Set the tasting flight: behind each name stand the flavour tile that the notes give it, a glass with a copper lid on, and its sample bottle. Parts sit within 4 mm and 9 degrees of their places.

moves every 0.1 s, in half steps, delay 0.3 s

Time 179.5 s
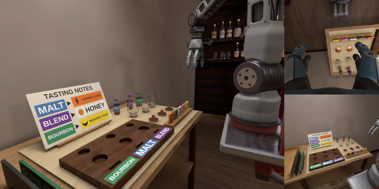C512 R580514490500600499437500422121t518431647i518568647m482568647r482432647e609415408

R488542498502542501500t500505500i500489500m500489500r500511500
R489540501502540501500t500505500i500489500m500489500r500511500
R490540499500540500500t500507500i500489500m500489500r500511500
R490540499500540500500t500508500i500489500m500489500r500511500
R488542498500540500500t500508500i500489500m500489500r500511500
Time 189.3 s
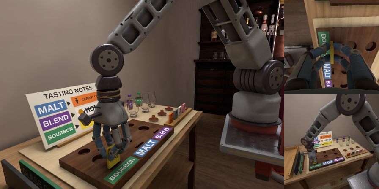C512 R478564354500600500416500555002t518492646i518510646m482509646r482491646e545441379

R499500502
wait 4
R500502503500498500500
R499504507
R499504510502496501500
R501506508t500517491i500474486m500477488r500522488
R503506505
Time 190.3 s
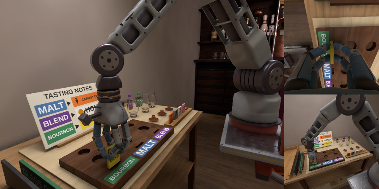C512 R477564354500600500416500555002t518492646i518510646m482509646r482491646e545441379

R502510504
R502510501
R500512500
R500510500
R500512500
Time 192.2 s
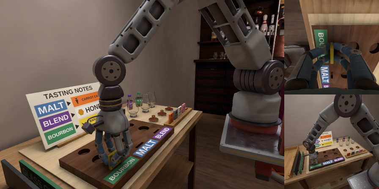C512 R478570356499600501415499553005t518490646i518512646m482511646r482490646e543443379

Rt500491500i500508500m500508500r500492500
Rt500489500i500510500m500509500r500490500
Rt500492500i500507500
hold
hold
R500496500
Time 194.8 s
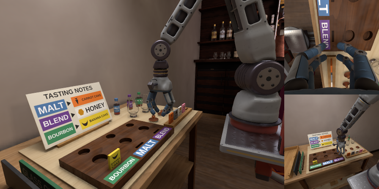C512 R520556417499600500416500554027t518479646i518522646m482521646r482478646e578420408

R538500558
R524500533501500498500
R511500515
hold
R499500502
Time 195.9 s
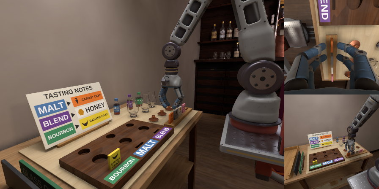C512 R535556437500600500416500554027t518479646i518522646m482521646r482478646e586418414

R500558503t500503499i500496499m500495499r500505499
R502556501t500498502i500503502m500504502r500497502
R500542500t500499501m500503501
R500528500t500498501
R500514500
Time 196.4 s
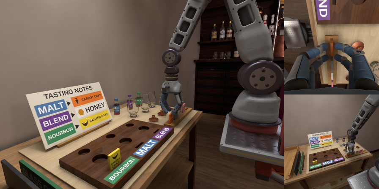C512 R535563438500600500416500554016t518484645i518516645m482515645r482484645e578420418

hold
hold
Rt500501500i500499500r500501500
Rt500504500i500496500m500496500r500504500
Rt500505500i500495500m500495500r500505500
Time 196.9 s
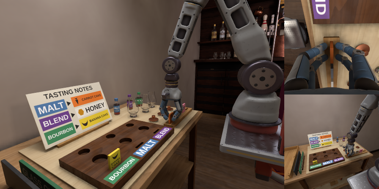C512 R535571438500600500416500554020t518482647i518518647m482518646r482483647e572423421

Rt500505500i500495500r500505500
Rt500505500i500495500m500495500r500505500
Rt500505500i500495500m500495500r500505500
Rt500505500i500495500m500495500r500506500
Rt500501499i500498499m500499499r500502499
Rt500508496i500488494m500489495r500511494
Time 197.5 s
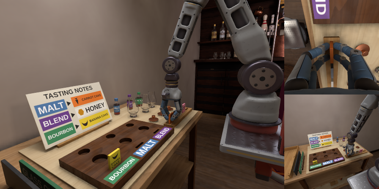C512 R535571438500600500416500554007t518489647i518512647m482512647r482489647e572423421

Rt500514493i500479489m500479490r500520489
Rt500518491i500474486m500474486r500525486
R500494500
R500484500m500476487
R497470495
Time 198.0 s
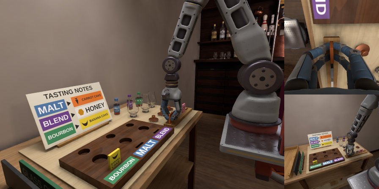C512 R535571438500600500416500554003t518491646i518509646m482510646r482491646e572423421

R492458488
R478456471
R460462448
R444474424
R437482410498502499500
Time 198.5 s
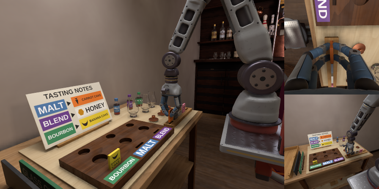C512 R534566437500600500416500554002t518491646i518509646m482509646r482491646e577421418

R434490405
R431492405
R429494404499500502500
R429494404
R431498402
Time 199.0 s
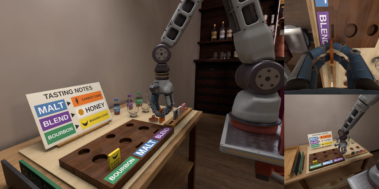C512 R520559417501600501416500555002t518491646i518509646m482509646r482491646e576420409

R431500405
R436508412
R445516422
R463524445
R479526472
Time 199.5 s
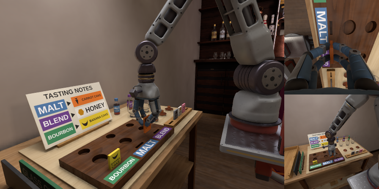C512 R502559393500600501416500555002t518491646i518509646m482509646r482491646e565425400

R492520491
hold
R500502500
hold
hold
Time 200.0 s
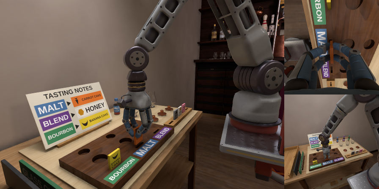C512 R495564383500600500416500555002t518491646i518509646m482509646r482491646e556430394

hold
R503504500500502500500
R505508497500504500500
R505512497
R501512498
R500512500
R500510500
R502510501
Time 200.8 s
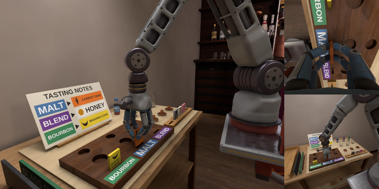C512 R496565383500600500417500556002t518491646i518509646m482509646r482491646e556430394

R500512500
R500512500
R500510500
R500510500
R500510500
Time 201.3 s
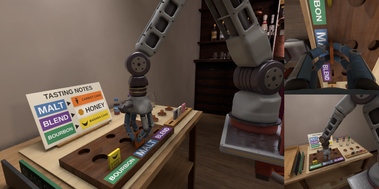C512 R496568383500600500417500556002t518491646i518509646m482509646r482491646e554431393

R500508500
hold
hold
Rt500510496i500486494m500486494r500514494
Rt500501500i500498500m500499500r500501500
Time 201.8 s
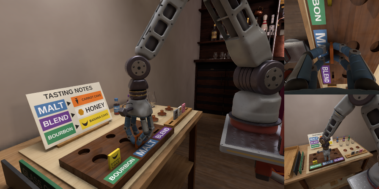C512 R496570383500600500417500556002t518491646i518509646m482509646r482491646e552433393

Rt500499500i500501500m500501500r500499500
hold
Rt500499499i500500499m500500499r500500499
Ri500501500m500501500r500499500
Rt500496500i500504500m500504500r500496500
Rt500491500i500509500m500509500r500490500
Rt500491500i500510500m500509500r500490500
Rt500494500i500507500
hold
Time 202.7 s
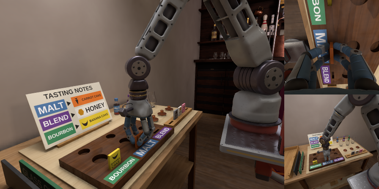C512 R496570383500600500417500556009t518488646i518512646m482513646r482488646e552433393

hold
R500494500
R500480500
R502464504
R510450513
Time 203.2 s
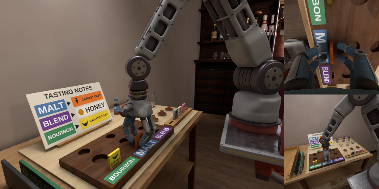C512 R496570383500600500417500556027t518479646i518522646m482521646r482478646e552433393

R521448534
R541458560
R555472583
R566484595
R569492598
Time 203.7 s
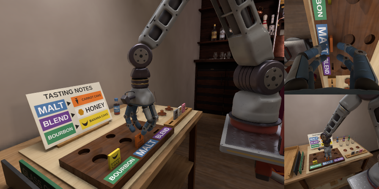C512 R499560387500600500417500556027t518479646i518522646m482522646r482478646e559428395

R570496601
R568498599501498498500
R568498599
R568498599
R569496601
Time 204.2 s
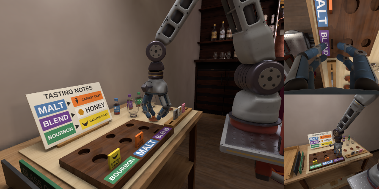C512 R515557411500600500417500556027t518479646i518522646m482522646r482478646e573421406

R567496601
R568498602
R568498602
R569498601
R565498597
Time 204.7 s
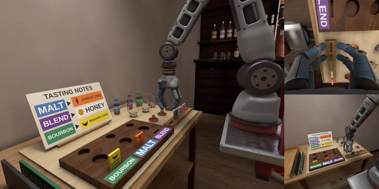C512 R532556435500600499417500556027t518479646i518522646m482522646r482478646e584418414

R560500587
R547500571
R533500551
R517500530
R508500512
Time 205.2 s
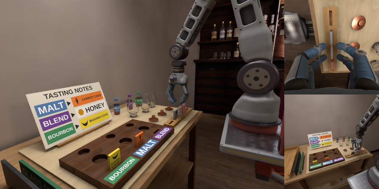C512 R549556458500600499417500556027t518479646i518522646m482522646r482478646e590418421

R503500503501498498500
R500500500
hold
hold
hold
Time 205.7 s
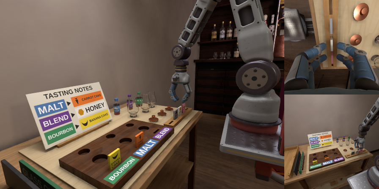C512 R552556464500600500416500555027t518479646i518522646m482522646r482478646e591418423

R498510499t500502500i500497500m500498500r500503500
R500522497i500497499m500497499r500503499
R500540497t500507498i500488497m500489497r500511497
R500552497t500502500i500498500m500499500r500501500
R498556499t500503499i500496499m500496499r500504499
R501550498t500509497i500489496m500489496r500511496
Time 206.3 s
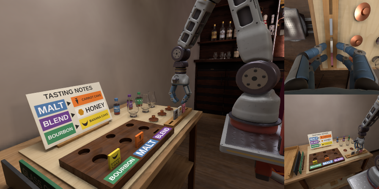C512 R552559463501600500416501555023t518481646i518519646m482519646r482481646e590419424

R500536500t500499501i500503501m500502501r500498501
R500522500t500496502
R500510500t500493502i500509503m500508503r500492503
Rt500497501i500504502m500504502r500496502
Ri500501501m500501501r500499501
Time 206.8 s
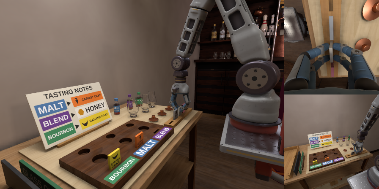C512 R552570463501600500416501555007t518488644i518510644m482511644r482489644e581423433

hold
Rt500501500
hold
hold
hold
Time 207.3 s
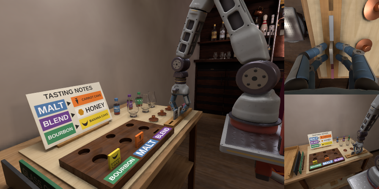C512 R552571463500600500416501555021t518481647i518518647m482518647r482482647e580423434

hold
hold
hold
hold
Rt500502500i500497500m500497500r500503500
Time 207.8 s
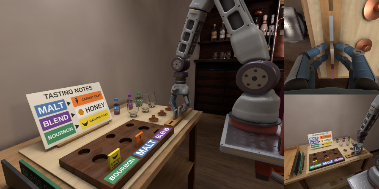C512 R552571463500600500416500555020t518482647i518518647m482518647r482482647e580423434

Rt500505500i500494500m500494500r500506500
Rt500505500i500494500
Rt500505500i500494500m500494500r500506500
Rt500505500i500494500m500494500r500506500
Rt500505500i500494500m500494500r500506500
Rt500501500i500497499m500498499r500502499
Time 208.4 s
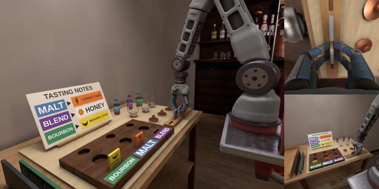C512 R552571463500600500416500555010t518487647i518513647m482513647r482487647e580423434

Rt500507496i500487494m500488494r500512494
Rt500514492i500478488m500478488r500521488
Rt500519490i500474485m500474485r500526485
R500498500t500518491
R500490500t500517491m500475486
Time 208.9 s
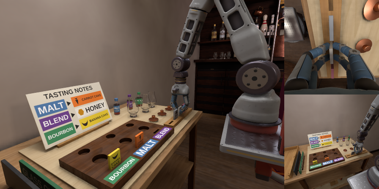C512 R552571463500600500416500555004t518490647i518509647m482510647r482490647e580423434

R497476500
R490458502
R477448502
R458450491
R439462470
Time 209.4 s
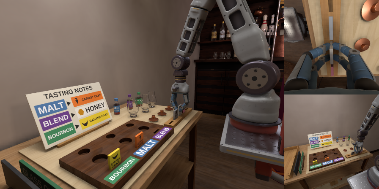C512 R551568463500600500416500555002t518491646i518509647m482509646r482491646e582423432

R429476438
R429486414
R433494399
R437496395499500502500
R440498392
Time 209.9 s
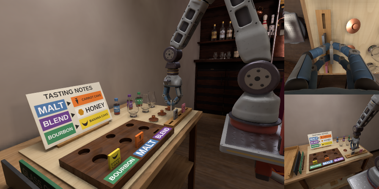C512 R539559455501600500416501555002t518491646i518509647m482509646r482491646e584420424

R441500390
R441504390
R444508393
R451516403
R459524421
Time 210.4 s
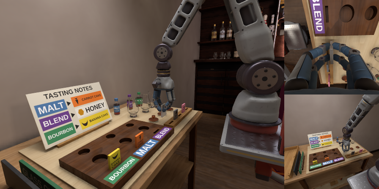C512 R523558429501600501416500555002t518491646i518509647m482509646r482491646e579420414

R473528451
R487526478
R497516495
hold
hold
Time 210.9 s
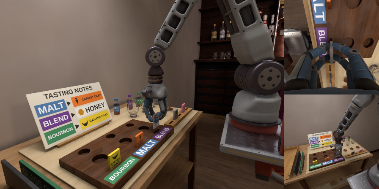C512 R514562411501600501416500555002t518491646i518509647m482509646r482491646e569423407

hold
R501504498
R503508497500502500500
R503510497
R503510500
R501512498
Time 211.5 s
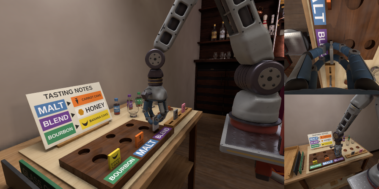C512 R513564410500600500416500555002t518491646i518509647m482509646r482491646e567424406

R500512500
R500510500
R500510500
R500512500
R500512500
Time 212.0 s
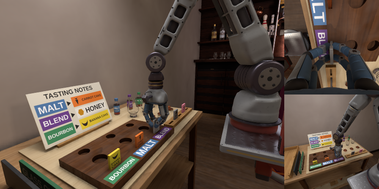C512 R514567410500600500417500556002t518491646i518509647m482509646r482491646e565425406

R500512500
R500510500
R500508500
R500504500
hold
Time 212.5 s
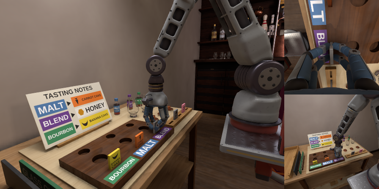C512 R514570410500600500417500556002t518491646i518509647m482509646r482491646e562426407

hold
R500500500
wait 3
Rt500510495i500484492m500484493r500515493
Rt500502499i500497499m500497499r500503499
Rt500499500i500501500m500501500r500499500
hold
hold
Rt500499500i500501500m500501500r500499500
Rt500496500i500504500m500504500r500496500
Rt500491500i500510500m500509500r500491500
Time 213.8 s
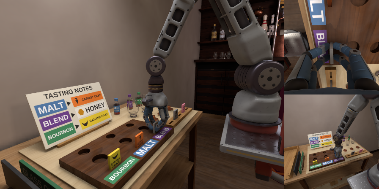C512 R514570410500600500417500556006t518489646i518511647m482511647r482489646e562426407

Rt500489500i500512500m500511500r500489500
Rt500488500i500512500m500511500r500488500
Rt500489500i500511500m500511500r500488500
Rt500489500i500511500m500511500r500488500
Rt500489500i500511500m500512500r500488500
Rt500489500i500512500m500512500r500488500
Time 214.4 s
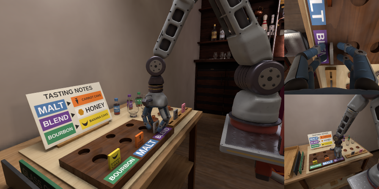C512 R514570410500600500417500556033t518475646i518524647m482523647r482477646e561426407

Rt500489500i500512500m500512500r500488500
Rt500489500i500512499m500512500r500488500
Rm500509500
Ri500505500
hold
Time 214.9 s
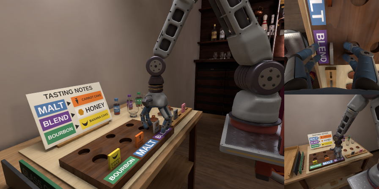C512 R514570410500600500417500556067t518458646i518541647m482541647r482459647e561426407

hold
R500496500
R500484500
R497470503500496500500
R495456509500488500500
R492450519500476500500
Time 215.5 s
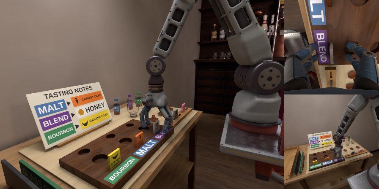C512 R514570410500600500417500556080t518452646i518548647m482548647r482453647e562426407

R487454534500468500500
R481464544500462500500
R477470552500460500500
R476474556500458500500
R477476559502458501500
